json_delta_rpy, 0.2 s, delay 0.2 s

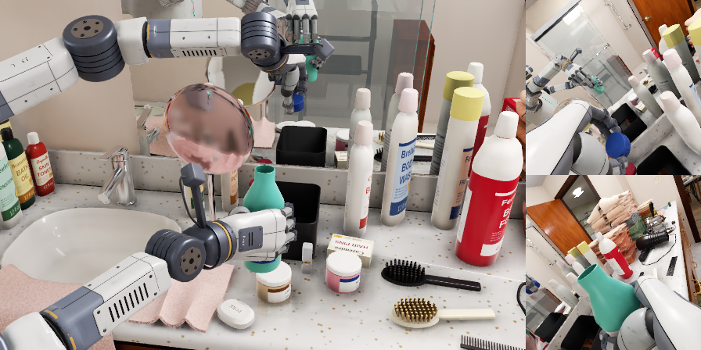R 523 309 247, -10 94 -33, 99 11 0, 34, tips 16 25 122, 20 86 128, 4 63 125, -13 75 121, -28 81 109. L 545 563 343, 6 25 -97, -17 -95 -26, 30, tips 15 -23 124, 24 -68 125, 6 -67 125, -10 -43 56, -22 -41 51. Camera 634 -405 716, -13 86 -49, 99 15 0

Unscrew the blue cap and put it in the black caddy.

{"right": {"position": {"x": 10.3, "y": 4.4, "z": 20.6}, "rotation": {"roll": 0.5, "pitch": 0.1, "yaw": -1.5}, "grip": 0.20}, "left": {"position": {"x": 0.6, "y": 1.5, "z": -0.4}, "grip": 0.16}}
